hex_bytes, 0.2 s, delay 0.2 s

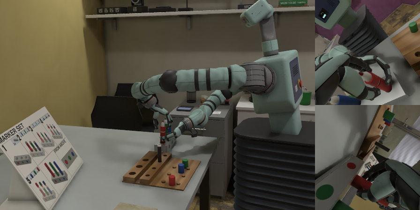R 13 544 1561, -92 34 19, -20 0 -98, 20, tips 13 22 105, 19 55 106, 5 54 105. L 8 492 1563, 0 100 -1, -100 0 5, 38, tips 12 -14 104, 20 -64 106, 6 -65 105. Base. Camera 610, -1 24 97, 100 3 0

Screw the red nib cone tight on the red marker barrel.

800804800800800800F068008008008008008008008008008038057FB7FF7F5306868800800800800800800800800800800800800
